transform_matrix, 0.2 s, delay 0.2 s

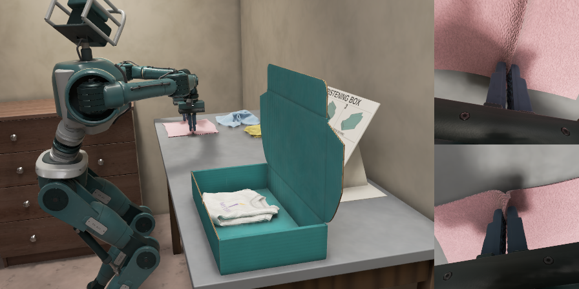R 423 178 27, -1 -1 -100, -100 0 1, 4. L 426 385 25, 0 0 -100, -100 0 0, 4. Base. Camera 152 -1611 497, 20 94 -29, 97 -22 -4
right matrix: -0.003 -1.000 -0.008 0.423 -1.000 0.003 -0.006 0.178 0.006 0.008 -1.000 0.027; gripper: 0.004
left matrix: 0.004 -1.000 0.000 0.426 -1.000 -0.004 0.001 0.385 -0.001 0.000 -1.000 0.025; gripper: 0.004
base: 0.000 0.000 0.000

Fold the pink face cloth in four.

right matrix: -0.003 -1.000 -0.005 0.423 -1.000 0.003 -0.007 0.178 0.007 0.005 -1.000 0.048; gripper: 0.002
left matrix: 0.005 -1.000 0.001 0.426 -1.000 -0.005 0.002 0.385 -0.002 -0.001 -1.000 0.047; gripper: 0.000
